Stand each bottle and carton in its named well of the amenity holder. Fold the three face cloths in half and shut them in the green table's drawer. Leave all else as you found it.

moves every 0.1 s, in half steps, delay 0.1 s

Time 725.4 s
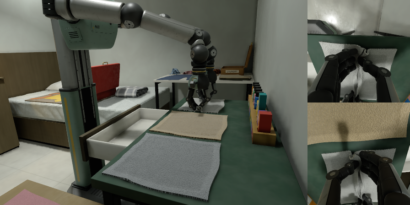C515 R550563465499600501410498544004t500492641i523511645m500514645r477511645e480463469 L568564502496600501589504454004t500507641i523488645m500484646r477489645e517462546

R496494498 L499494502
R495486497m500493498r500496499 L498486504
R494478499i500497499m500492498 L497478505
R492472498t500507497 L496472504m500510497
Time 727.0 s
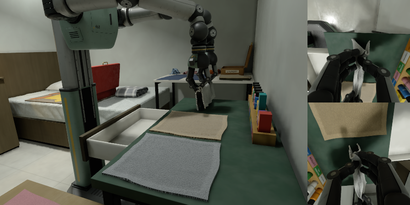C515 R550540465500600501410500544004t500492642i523508644m500514646r477509645e478445456 L569540502498600500589502454003t500507642i523493644m500485647r477491645e524444556

R494466499 L495466502i500502500
R496468500m500491497 L495468502
R496472500 L496472503t500491496m500511497
R496476500 L496476503
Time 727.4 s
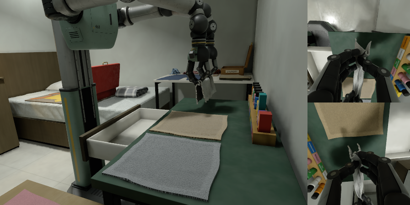C515 R550533465500600501410500544004t500492642i523508644m500514646r477509645e478441455 L568533501498600500589502454003t500507642i523494645m500485647r477492646e524439557

R496482500 L496484504
Lm500511496r500506498
Li500502499
hold
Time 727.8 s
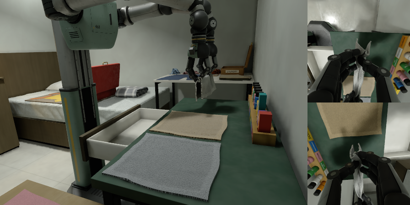C515 R550530465500600501410500544004t500492642i523508644m500514646r477509645e478439455 L568531502498600500589502454003t500507643i523494644m500486647r477492646e524437558

Lt500490496
hold
hold
Lt500490495r500507498
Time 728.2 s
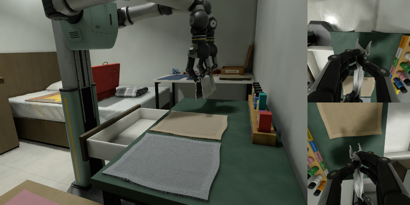C515 R550530465500600501410500544004t500492642i523508644m500514646r477509645e478439455 L568531501498600500589502454003t500507643i523495644m500486648r477492646e524437558

Lm500512496
hold
Lr500507497
Lt500489495
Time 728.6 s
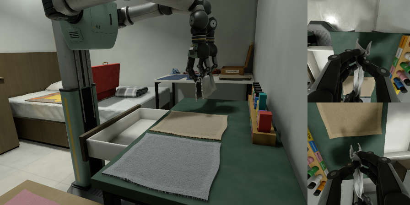C515 R550530465500600501410500544004t500492642i523508644m500514646r477509645e478439455 L568531501498600500589502454003t500507643i523495644m500486648r477492646e524437558

hold
hold
Li500502500
hold
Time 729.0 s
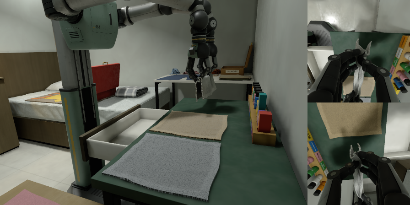C515 R550530465500600501410500544004t500492642i523508644m500514646r477509645e478439455 L568531501498600500589502454003t500506643i523495644m500486648r477492646e524437558

hold
Lm500513495
Lr500507497
hold
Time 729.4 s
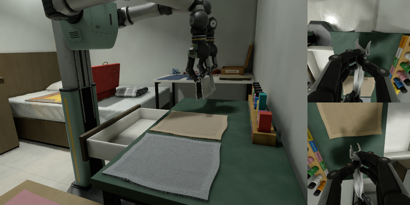C515 R550530465500600501410500544004t500492642i523508644m500514646r477509645e478439455 L568531501498600500589502454003t500506643i523496644m500486648r477492646e524437558

hold
hold
hold
hold
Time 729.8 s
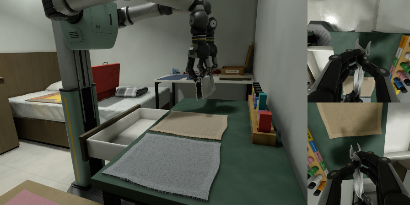C515 R550530465500600501410500544004t500492642i523508644m500514646r477509645e478439455 L568531501498600500589502454003t500506643i523496644m500486648r477492646e524437558

hold
hold
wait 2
B500499500
B501492500
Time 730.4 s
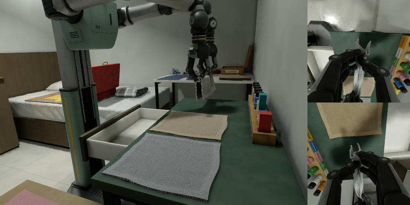C515 R550530465500600501410500544004t500492642i523508644m500514646r477509645e478439455 L568531501498600500589502454003t500506643i523496644m500486648r477492646e524437558

B504480500
B506466501
L494498490501500498500 B508454501
B510445500
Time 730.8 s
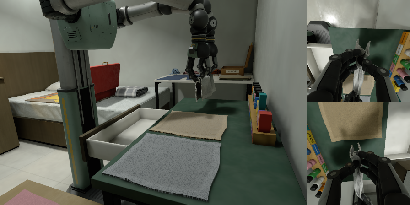C515 R548530459500600500410500544004t500492642i523508644m500514646r477509645e476439447 L567531495498600500589502454003t500506643i523496644m500486648r477492646e522437549

B510442500
B510443501
B510447501
B508456501
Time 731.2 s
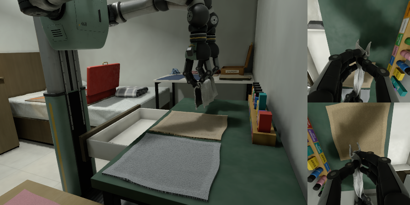C515 R541531432500600501410500544004t500492642i523508644m500514646r477509645e470439423 L560531469499600500589501454003t500506643i523496644m500486648r477492646e516437526

B505467500
L499498511 B503480500
hold
hold
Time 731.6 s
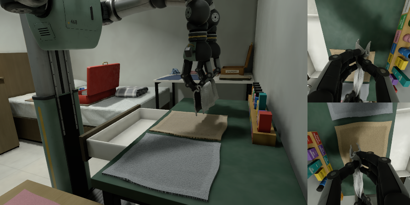C515 R538531417500600501410500544004t500492642i523508644m500514646r477509645e466439408 L556531454499600501589501455003t500506643i523496644m500486648r477492646e512437511

hold
hold
hold
hold
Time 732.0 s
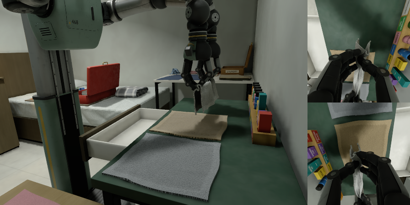C515 R538530420500600501410500543004t500492642i523508644m500514646r477509645e466439408 L557531456498600500589501455003t500506643i523496644m500486648r477493646e512437511

hold
hold
hold
hold
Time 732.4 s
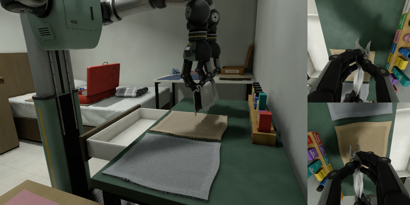C515 R538531418500600501410500544004t500492642i523508644m500514646r477509645e466439408 L556531454498600500589501454003t500506643i523496644m500486648r477492646e512437511

L496498503
R496498500 L496498500
hold
hold
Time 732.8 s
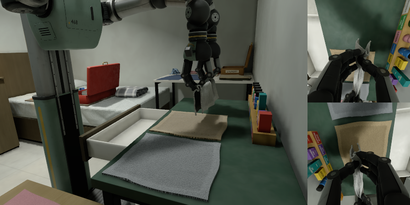C515 R538530418500600501410500544004t500493642i523508644m500514646r477509645e466439408 L557531455499600500589501455003t500506643i523496644m500486648r477493646e512437511

hold
hold
hold
hold
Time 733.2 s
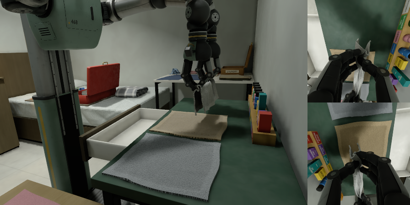C515 R538530419500600501410500544004t500493642i523508644m500514646r477508645e466439408 L557531455498600500589501455003t500506643i523496644m500486648r477493646e512437511

hold
hold
R484498505 L485498508
R471498510e489484477 L471498513
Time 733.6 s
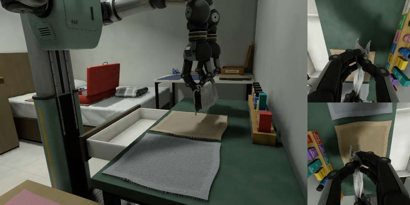C515 R538530418500600501410500544004t500493642i523508644m500514646r477508645e466439408 L557531455498600500589501455003t500506643i523496644m500486648r477493646e512437511

R457498515 L457498519
R446498520500498500500 L447498525500498500500
R442498523 L445498526
R443498521 L444498524500498500500
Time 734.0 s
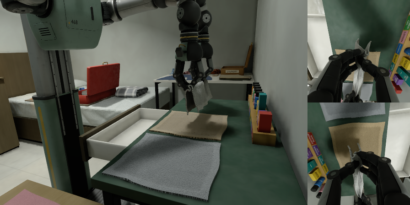C515 R530530422500600501410500543004t500492642i523508644m500514646r477508645e462435399 L549531458499600500589501455003t500506643i523496644m500486648r477493646e515435521

R446500520e481490471 L446500524
R445498522500498500500e485478481 L446500524
R443498521e485482481 L444498524500498500500e502484523
R443498521e484494479 L445498526e501478521
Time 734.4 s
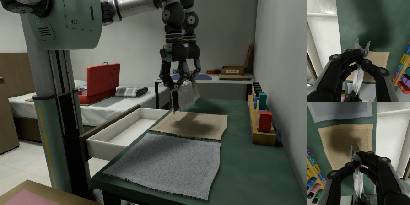C515 R518530426501600501409501542004t500492642i523508644m500514646r477508645e457432392 L537531463499600500590501456003t500506643i523496644m500486648r477493646e518434531

R443498521e486498480 L445498526501498503500e501490521
R443500521 L446500524501498503500e503500521
R445500522501498503500 L446500524e503502521
R446498520 L446500524500498500500e502502519
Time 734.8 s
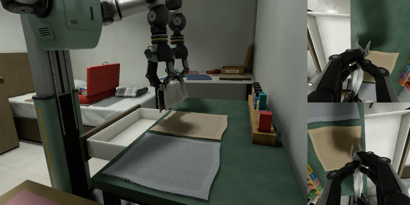C515 R506530431501600501409501542004t500492642i523508644m500514646r477508645e453430386 L525531468499600500590501457003t500506643i523496644m500486648r477493646e518431537

R445498522500498500500 L445500526
R443500521 L445500526502498501500
R442502523 L445502526502498501500
R445504522 L446504524
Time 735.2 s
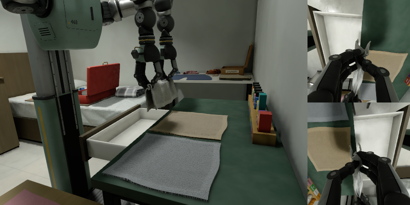C515 R495530436501600501409501541003t500492642i523508644m500514646r477508645e450430383 L513531473499600500591501458003t500506643i523496644m500486648r477493646e518431542

R445508522499498502500 L445508526502498501500
R446512520 L447512525
R446516520 L448516524
R448518519 L448520524e501510498
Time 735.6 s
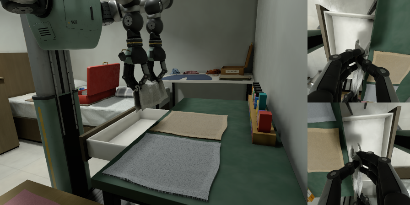C515 R483532441501600501408501540003t500492642i523508644m500514646r477508645e449432381 L502533478499600500591501459003t500506643i523496644m500486648r477493646e519432544

R448524519e505514503 L448524524
R448528519e507516504 L451526523
R451528518e507520504 L451530523
R452530521 L451530523
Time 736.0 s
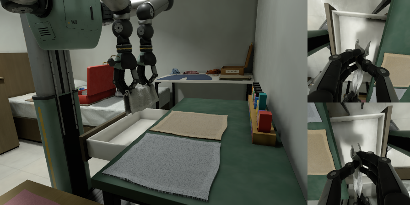C515 R472537445501600501408500540003t500492642i523508644m500514646r477508645e450435382 L491538483499600500591501459003t500506643i523496644m500486648r477493646e519435543

R452530521 L453530523
R453530519 L454532522
R455534518 L456536521
R459538515 L459538520
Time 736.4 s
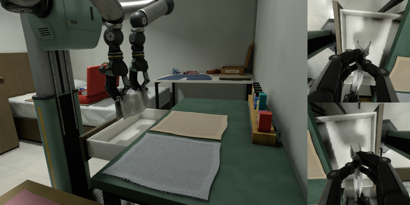C515 R463544449501600501408500540003t500492642i523508644m500514646r477508645e452441384 L481544487499600500591501459003t500506643i523496644m500486648r477493646e520441541

R465546512 L467546517
R474552507 L476552513
R482554505 L485556508e496556498
R487554505 L490556506
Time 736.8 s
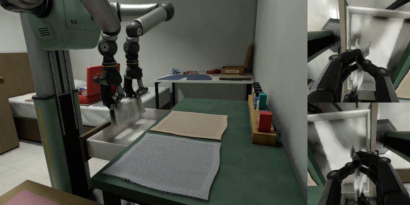C515 R456553452500600501408500540003t500493642i523508644m500514646r477508645e454450386 L474554490499600500591501459003t500506643i523496644m500486648r477493646e519450538

R490546502e494546499 L492546507
R491532500 L493532505
R494516499 L496518504
R496506498
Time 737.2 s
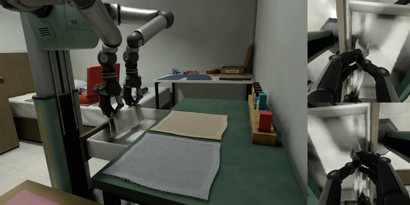C515 R454563453500600501408500540003t500493642i523508644m500514647r477508645e454458387 L472564491498600500591502459003t500506643i523496644m500486648r477493646e519459538

hold
hold
hold
hold
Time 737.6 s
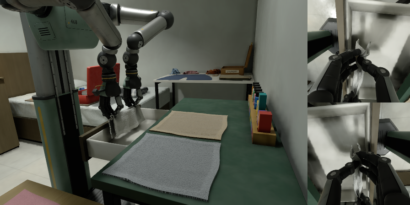C515 R454564453500600501408500540003t500493642i523508644m500514647r477508645e454459387 L472565491499600500591501459003t500506643i523496644m500486648r477493646e518459538

hold
hold
hold
hold
